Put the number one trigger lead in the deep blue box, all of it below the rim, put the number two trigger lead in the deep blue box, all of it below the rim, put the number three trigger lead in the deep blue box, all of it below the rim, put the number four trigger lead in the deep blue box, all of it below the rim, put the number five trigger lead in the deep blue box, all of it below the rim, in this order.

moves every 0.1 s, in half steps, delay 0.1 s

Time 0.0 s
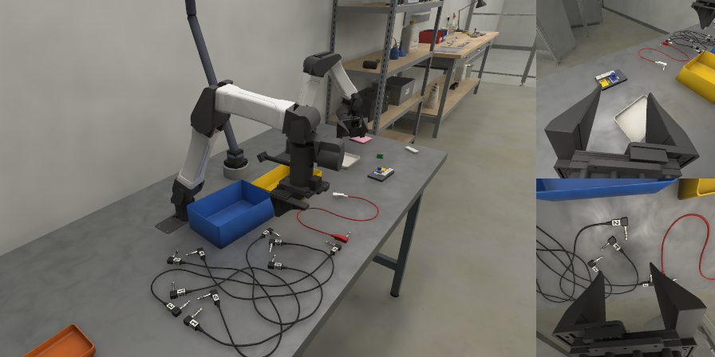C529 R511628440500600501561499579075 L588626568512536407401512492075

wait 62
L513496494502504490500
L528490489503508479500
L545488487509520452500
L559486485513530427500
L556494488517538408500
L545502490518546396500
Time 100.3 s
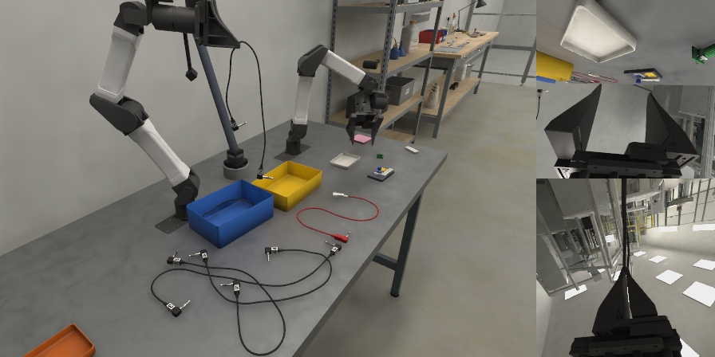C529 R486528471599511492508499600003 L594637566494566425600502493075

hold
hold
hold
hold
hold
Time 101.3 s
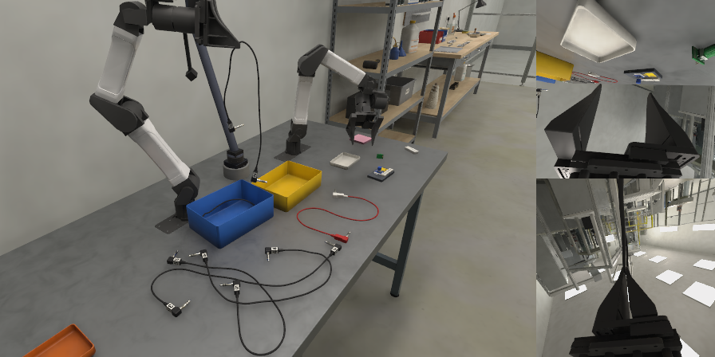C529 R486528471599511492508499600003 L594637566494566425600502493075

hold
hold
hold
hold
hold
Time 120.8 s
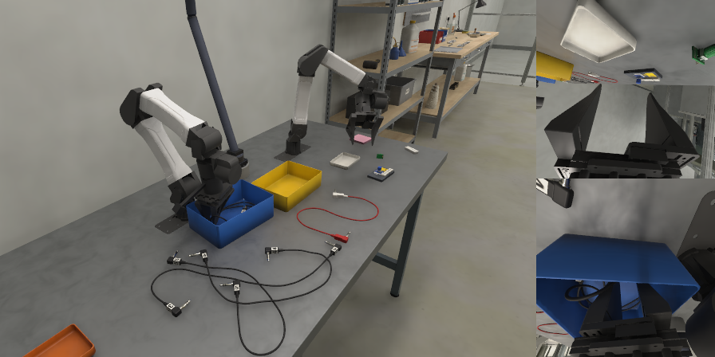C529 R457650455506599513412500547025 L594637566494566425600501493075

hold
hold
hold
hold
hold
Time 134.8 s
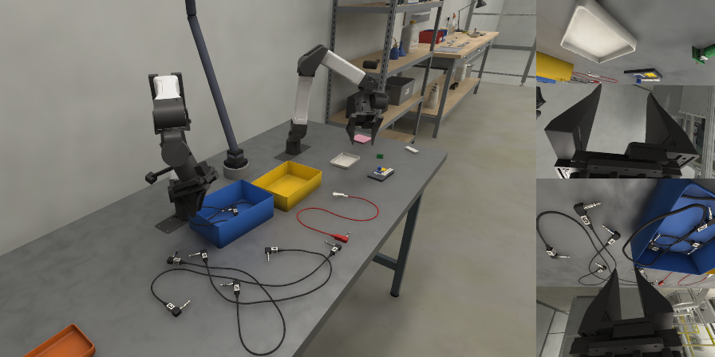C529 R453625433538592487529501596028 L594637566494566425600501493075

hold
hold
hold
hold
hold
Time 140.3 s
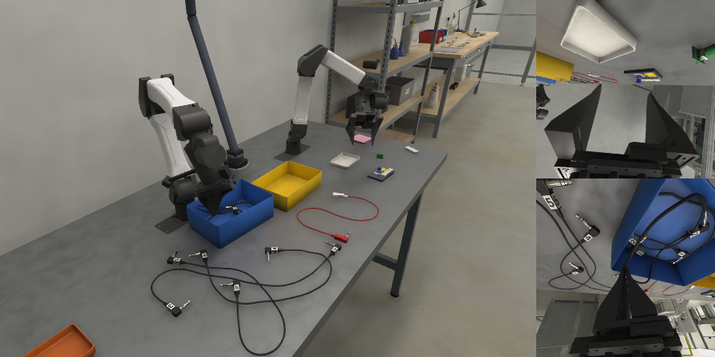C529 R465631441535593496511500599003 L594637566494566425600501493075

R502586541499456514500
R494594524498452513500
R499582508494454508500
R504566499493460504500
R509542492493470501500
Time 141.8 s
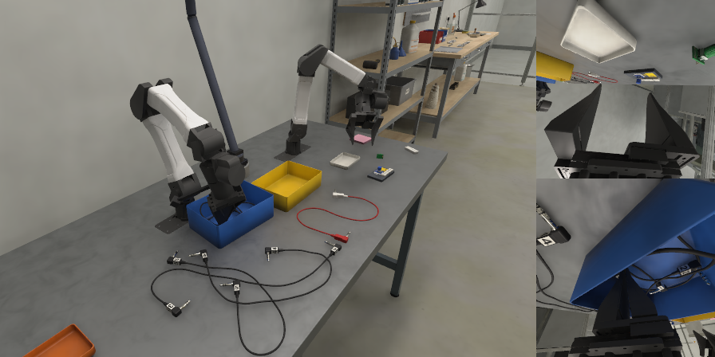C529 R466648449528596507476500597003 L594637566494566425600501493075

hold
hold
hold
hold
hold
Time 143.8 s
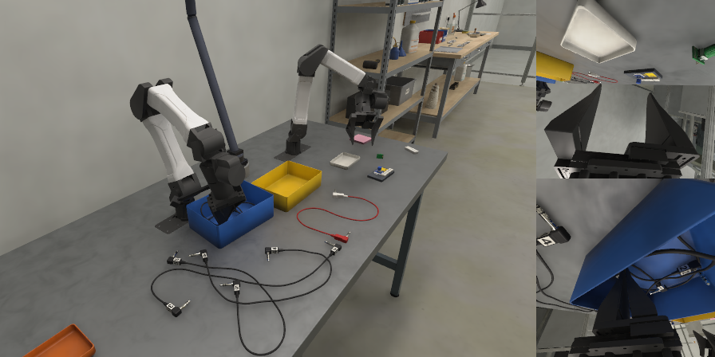C529 R466648449528596507476500597007 L594637566494566425600501493075

hold
hold
R501504504500498500504
R508498512
R518486524500498497511
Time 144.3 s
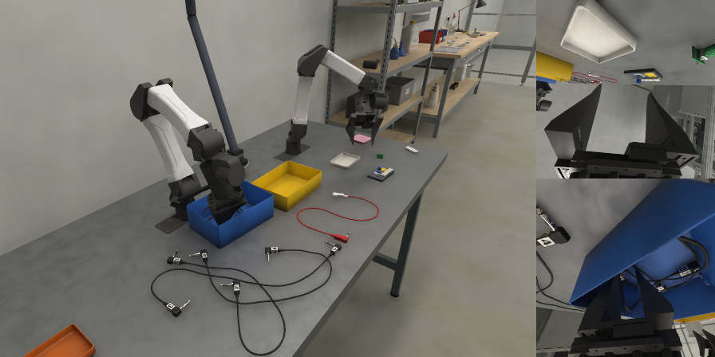C529 R466648449528596507475500597029 L594637566494566425600501493075

R534468539502500493500
R545440545501502489504
R546400543502506485500
R539366532504510480500
R523344523507512481500
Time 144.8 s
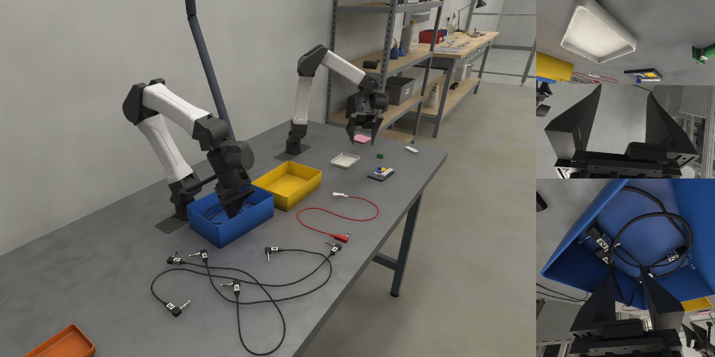C529 R473640456533594509471501596044 L594637566494566425600501493075

R501344510511518482500
R473366484514532482500
R448398453518550484493
R429434426519562483500
R423464410520564477493
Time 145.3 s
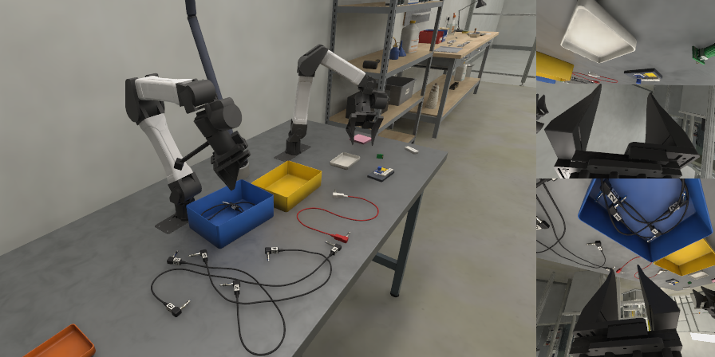C529 R474614449548587500493504600037 L594637566494566425600501493075

R426490395516558470500
R432516384508548464496
R441546379500534460500
R454576381487520461496
R468610392482508465500
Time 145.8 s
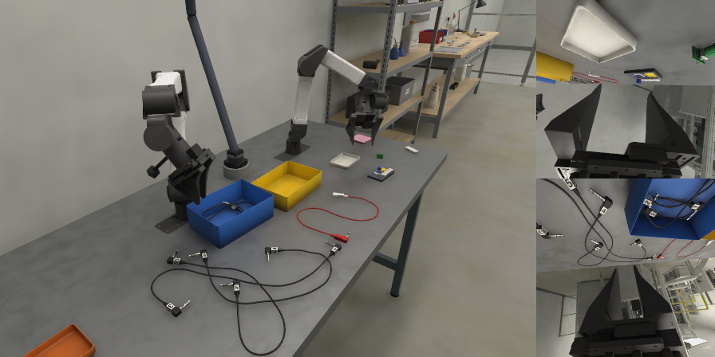C529 R456617426559579482538493592022 L594637566494566425600501493075

R482624398475502472500
R500620406472498480500
R514604416471496485500
R520576429
R521548442
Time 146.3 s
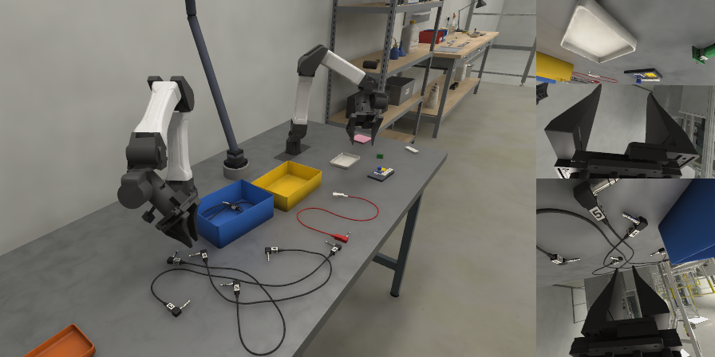C529 R453640415566572477540492591022 L594637566494566425600501493075

R518524457
hold
hold
hold
hold
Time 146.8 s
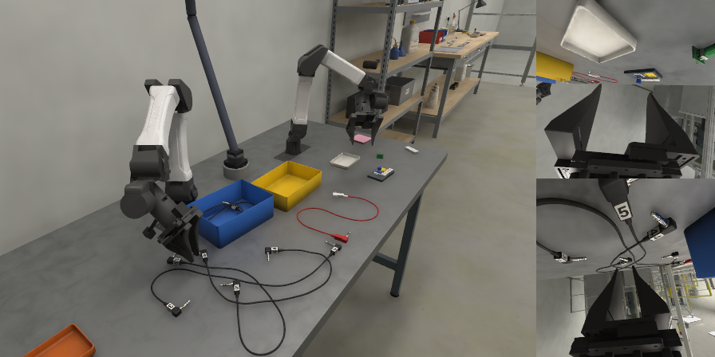C529 R455642409566569471539500592022 L594637566494566425600501493075

hold
hold
hold
hold
hold
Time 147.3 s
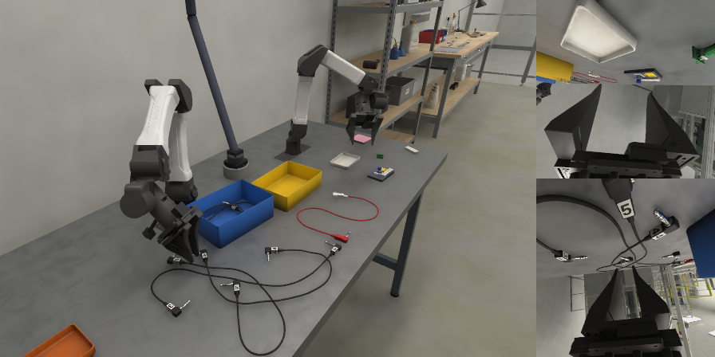C529 R455642409566569471539501592022 L594637566494566425600501493075

hold
hold
hold
hold
hold
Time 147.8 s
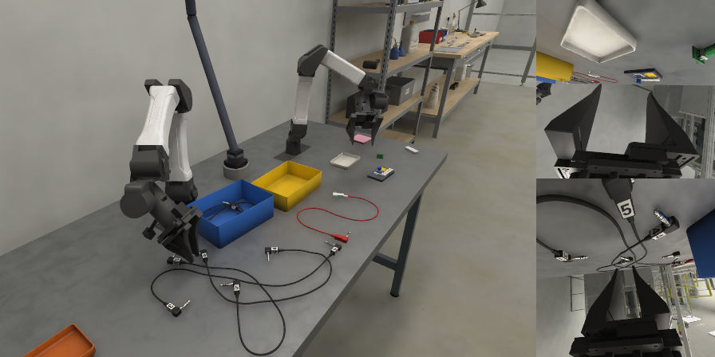C529 R455642409566569471539501592022 L594637566494566425600501493075

hold
hold
hold
hold
hold
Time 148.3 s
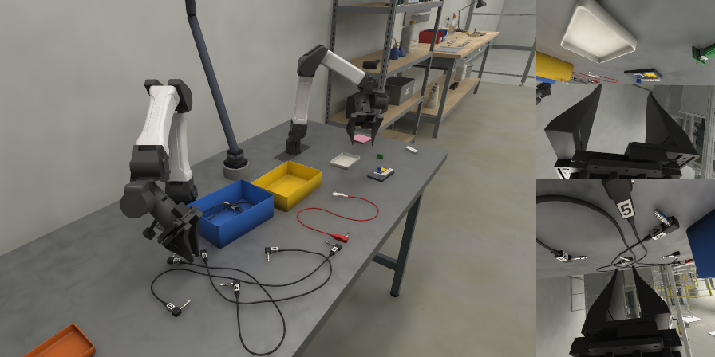C529 R455642409566569471539501592022 L594637566494566425600501493075

hold
hold
hold
hold
hold
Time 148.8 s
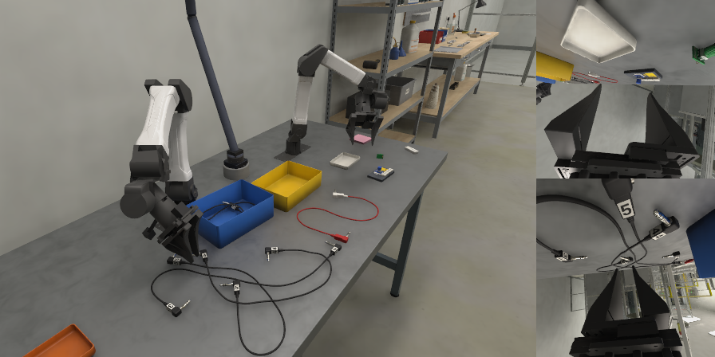C529 R455642409567569471539501592022 L594637566494566425600501493075

hold
hold
hold
hold
hold
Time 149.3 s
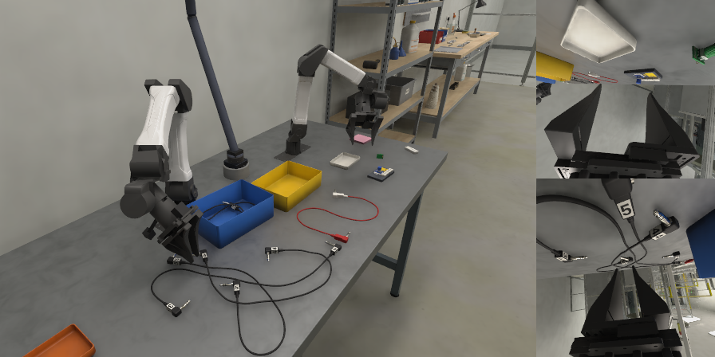C529 R455642409567569471539501592022 L594637566494566425600501493075

hold
hold
hold
R511516504507498496500
R514528501514496495500
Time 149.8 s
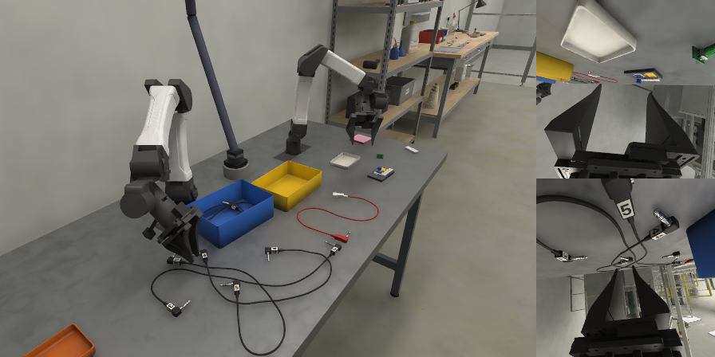C529 R455642409567569471539501592022 L594637566494566425600501493075

R521546497523494496500
R523556493529492496500
R522548486523494496500
R515536481516496497500
R510526484510498496500
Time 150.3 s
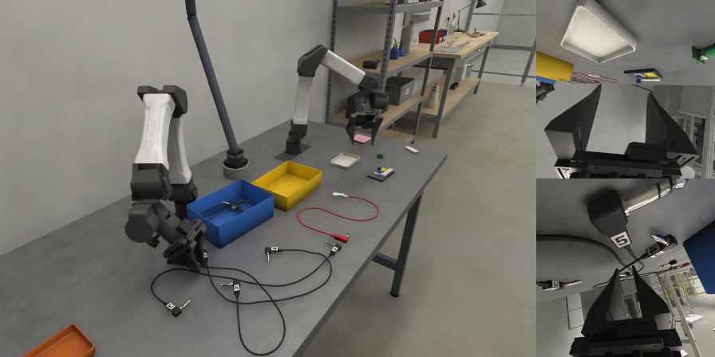C529 R457652410568572485536485592022 L594637566494566425600501493075

R507522486507500496500
R507522486504500496500
R507524486503498497497
R507526486
R507526486499496499500
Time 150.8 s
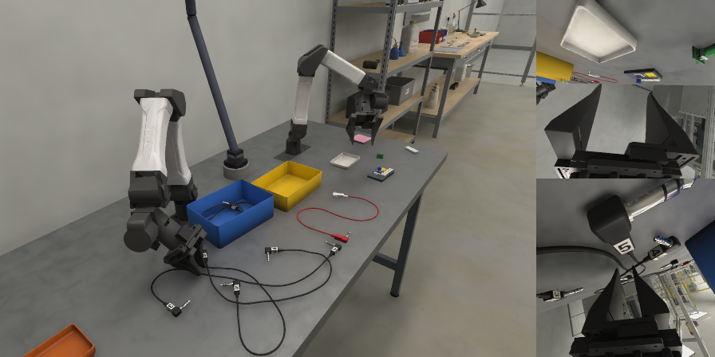C529 R457653409569572488537479591018 L594637566494566425600501493075

R506524489499496499497
hold
R507524493497496500497
hold
R509524495499496501497
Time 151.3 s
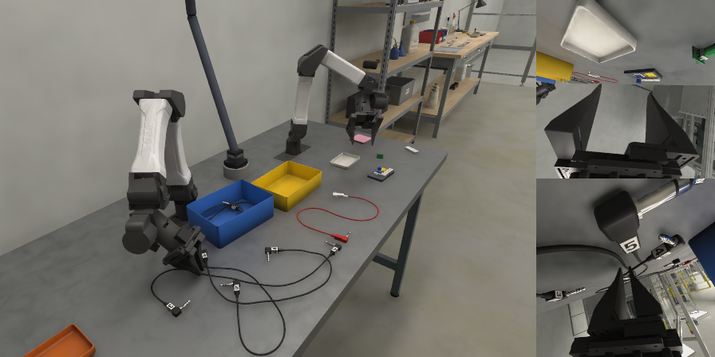C529 R457653408569572488537479590012 L594637566494566425600501493075

hold
R507522499500496500497
hold
hold
hold
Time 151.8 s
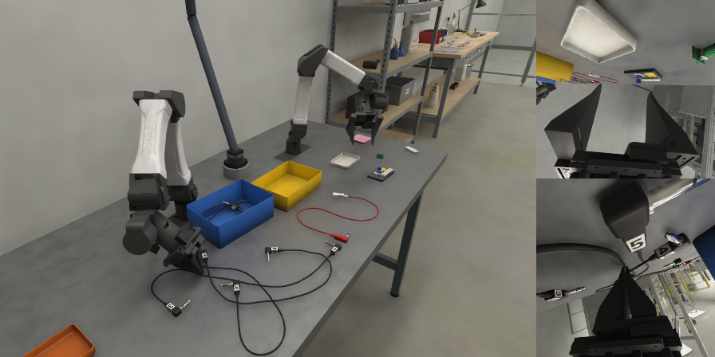C529 R458654407570571488536480591002 L594637566494566425600501493075

hold
hold
R501506504
R500484503503500503500
R500444500500508503500
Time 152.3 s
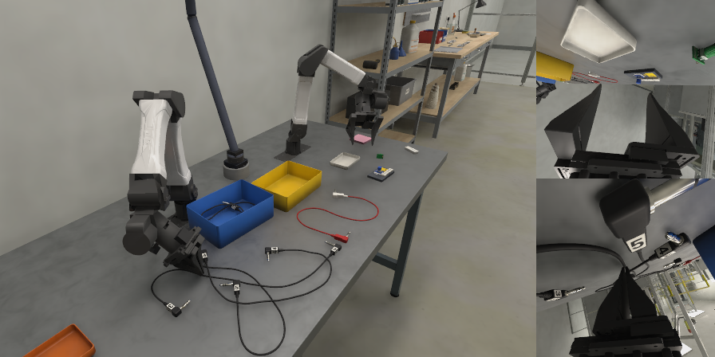C529 R458654407570571488536480591002 L594637566494566425600501493075

R499398499497522503500
R496346493490548506500
R496308490484572506500
R502296496483590507500
R510302505488602505500
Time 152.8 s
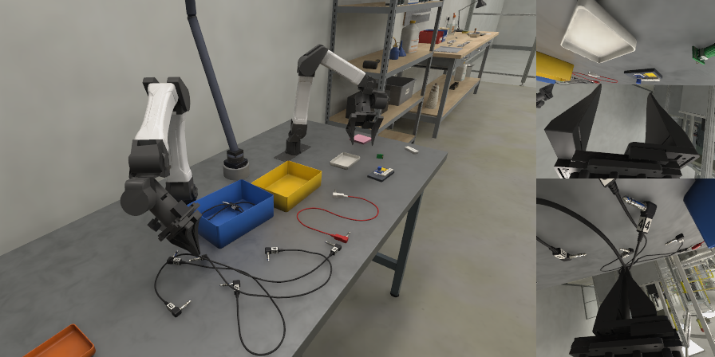C529 R458632406565570469552490585002 L594637566494566425600501493075

R523316514493598504500
R538326519496588504500
R555328529496564501500
R567326537493540498500
R574326541492516494500
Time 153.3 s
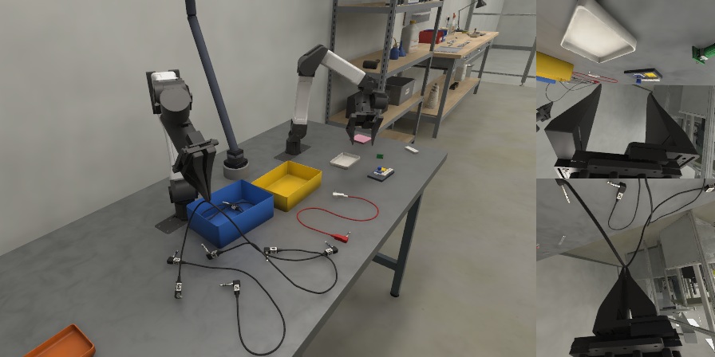C529 R470595408548563439579499561002 L594637566494566425600501493075

R575336540489500491500
R566358535487490488500
R553378530484488485500
R531394520478492482500
R515398511473498476500
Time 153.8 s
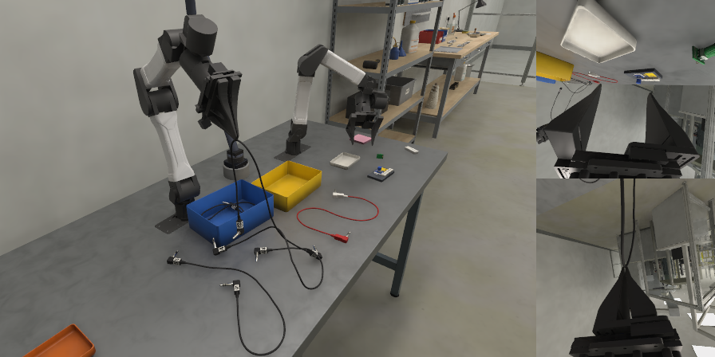C529 R486561415559547434575499566002 L594637566494566425600501493075

R504392502469502471500
R502370496462504466500
R502338496458504462500
R502314496458502462500
R499320496465502467500
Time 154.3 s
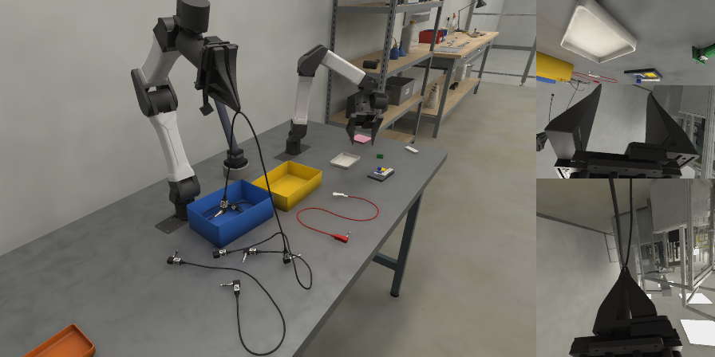C529 R487543416564527428575500567002 L594637566494566425600501493075

R501352492473502476500
R501416492
R500474494
hold
hold
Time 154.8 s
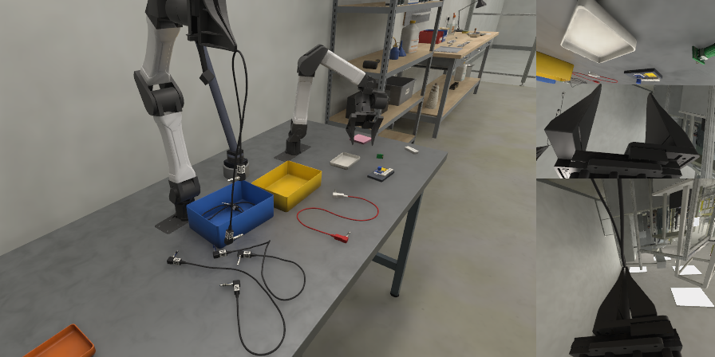C529 R487522415566509425575500566002 L594637566494566425600501493075

hold
hold
hold
hold
hold
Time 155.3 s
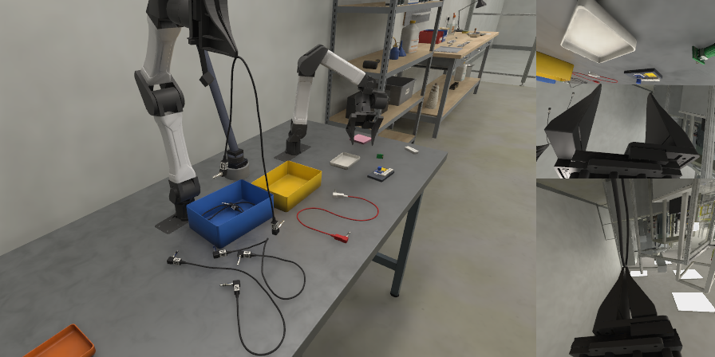C529 R487524414566512426575500566002 L594637566494566425600501493075

hold
hold
hold
hold
hold
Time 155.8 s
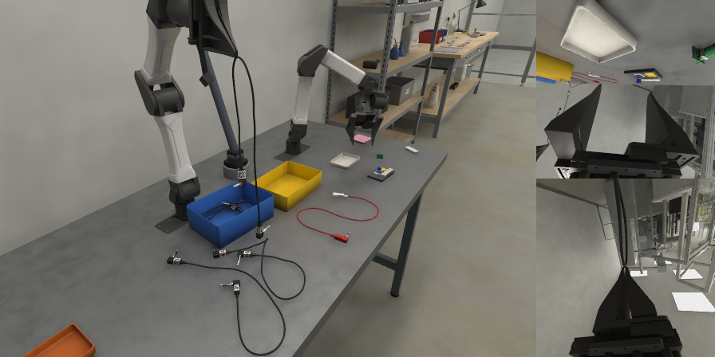C529 R487524414566512426575500566002 L594637566494566425600501493075

hold
hold
hold
hold
hold
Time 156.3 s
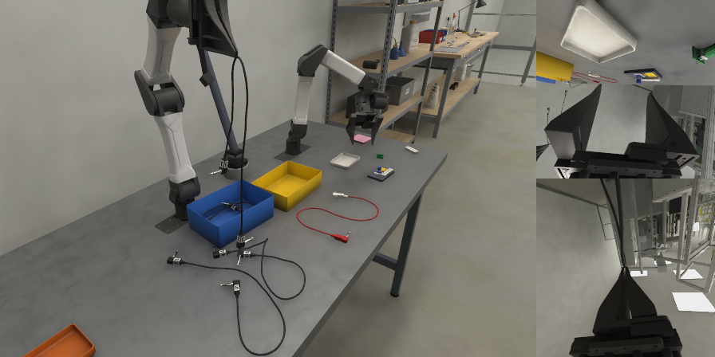C529 R487524414566512426575500566002 L594637566494566425600501493075

hold
hold
hold
hold
hold
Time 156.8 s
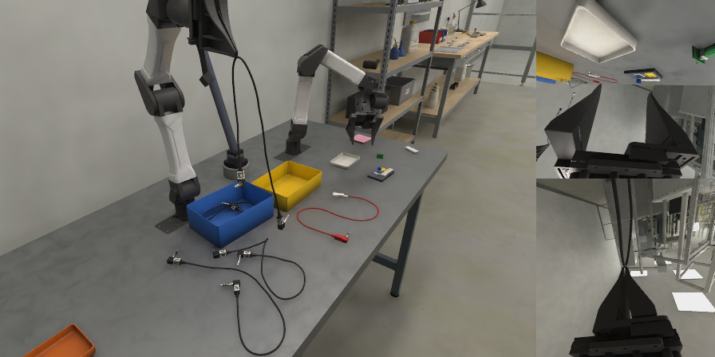C529 R487524414566512426575500566002 L594637566494566425600501493075

hold
hold
hold
hold
hold
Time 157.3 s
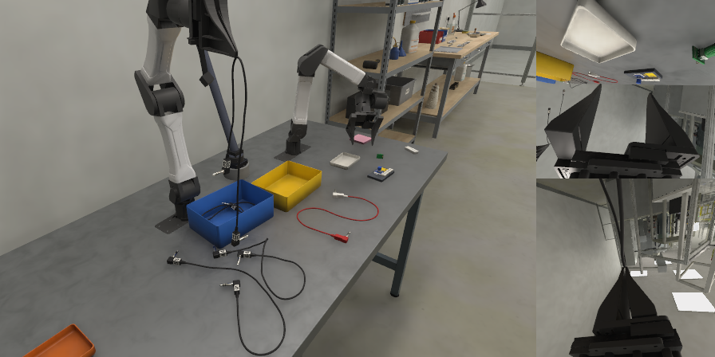C529 R487524414566512426575500566002 L594637566494566425600501493075

hold
hold
hold
hold
hold
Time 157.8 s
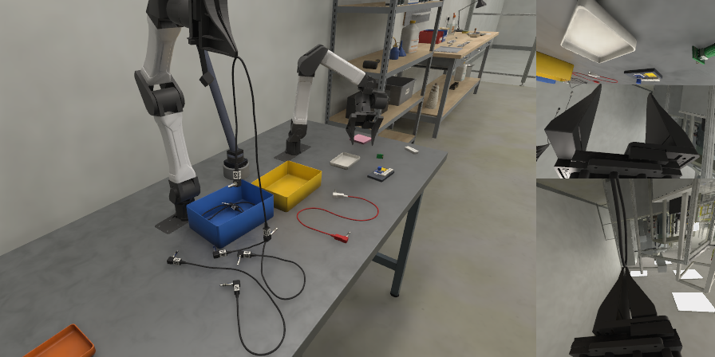C529 R487524414566512426575500566002 L594637566494566425600501493075

hold
hold
hold
hold
hold
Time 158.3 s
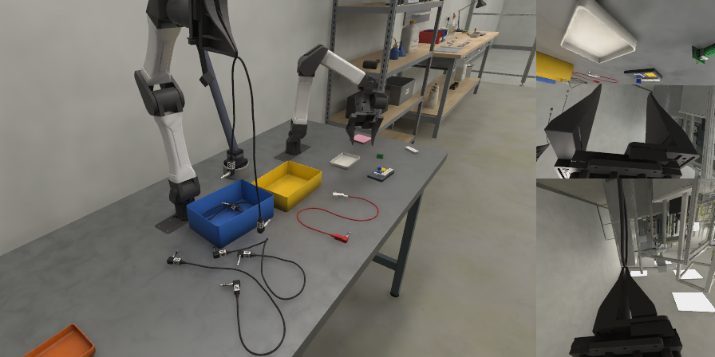C529 R487524414566512426575500566002 L594637566494566425600501493075

hold
hold
hold
hold
hold
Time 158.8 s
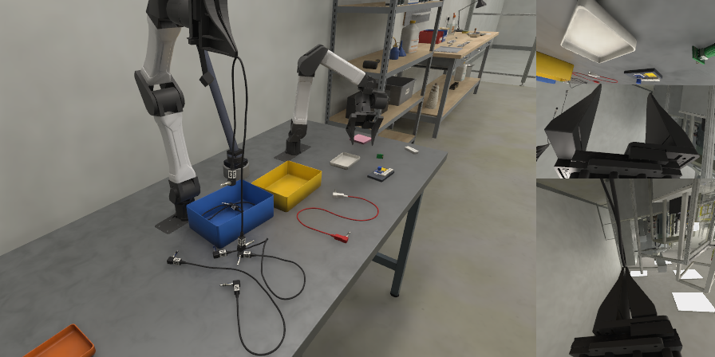C529 R487524414566512425575500566002 L594637566494566425600501493075

hold
hold
hold
hold
hold
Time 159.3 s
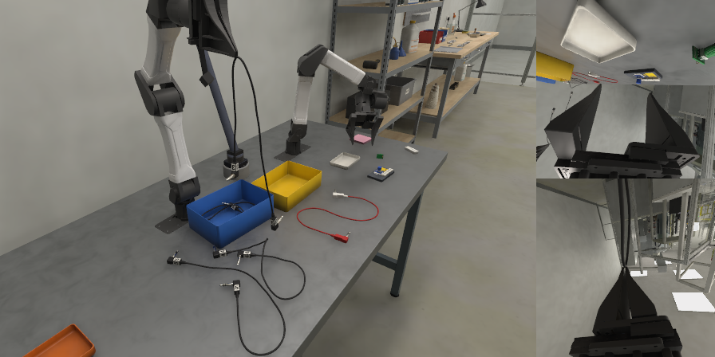C529 R487524414566512425575500566002 L594637566494566425600501493075

hold
hold
hold
hold
R499498501501500499500
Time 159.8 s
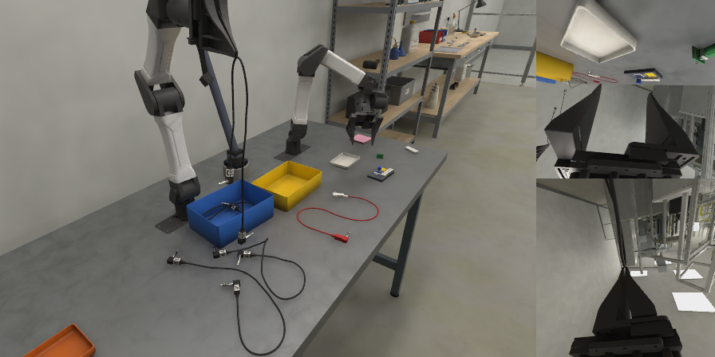C529 R487524414566512425575500566002 L594637566494566425600501493075

R502498509501498499500
R507498520501494499500
R513498536501488499500
R515496553501484499500
R517494573500478497500
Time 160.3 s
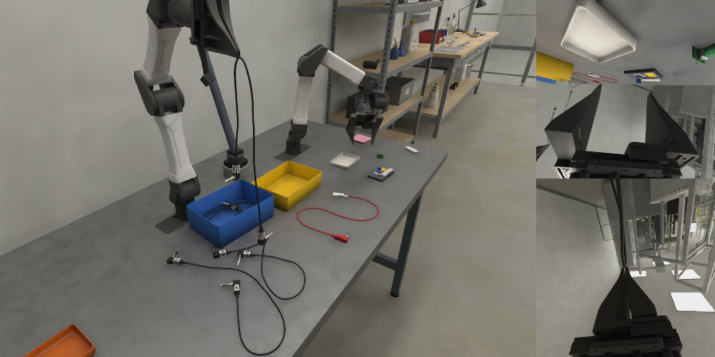C529 R489524416568512428573500569002 L594637566494566425600501493075

R513492593500472497500
R506492609499466496500
R502498621499462499500
R498506627500458500500
R495512630501454501500
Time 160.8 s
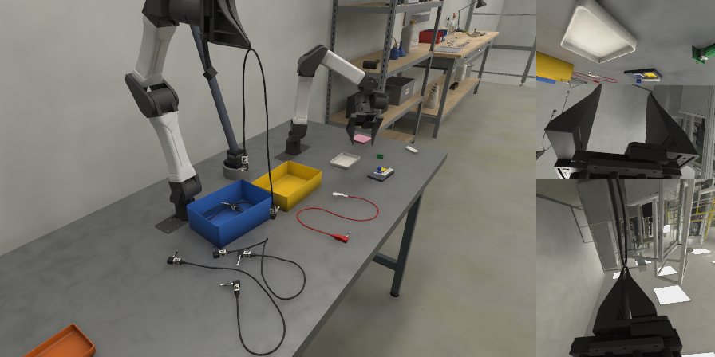C529 R493522434582510444557500582002 L594637566494566425600501493075

R485518625503454503500
R478522621501454504500
R469522613501456504500
R465522603501460504500
R462520581501466504500
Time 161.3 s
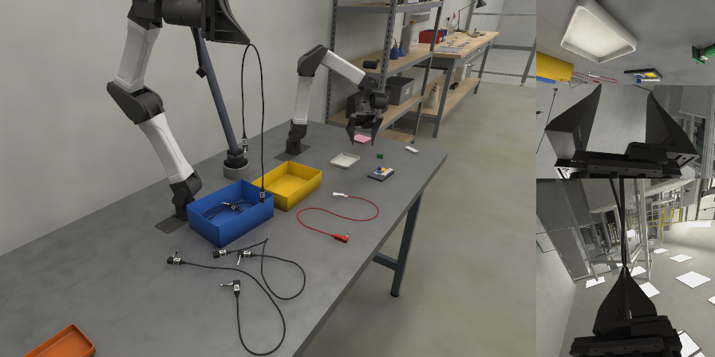C529 R490524461597509476524500597002 L594637566494566425600501493075

R465520563501472504500
R469518543501480504500
R475516532500484503500
R486514520
hold
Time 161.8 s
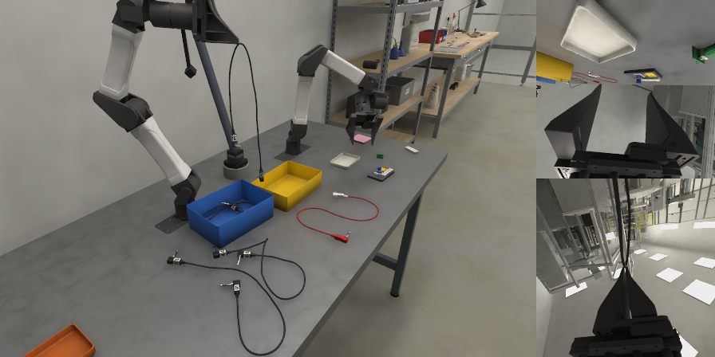C529 R485526471599509493507500600002 L594637566494566425600501493075

hold
hold
hold
hold
hold
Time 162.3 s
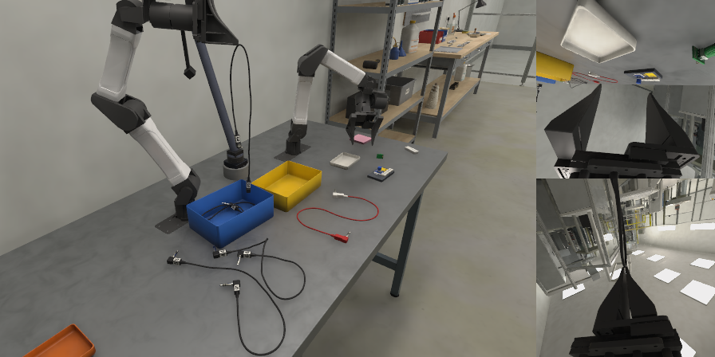C529 R485526471599510493507500600002 L594637566494566425600501493075

hold
hold
hold
hold
hold
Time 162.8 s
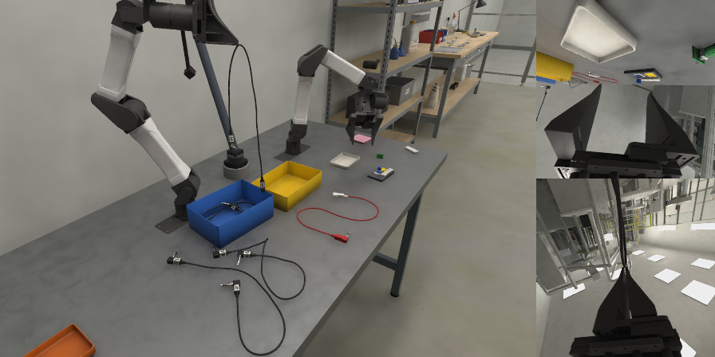C529 R485526471599510493507500600002 L594637566494566425600501493075

hold
hold
hold
hold
hold
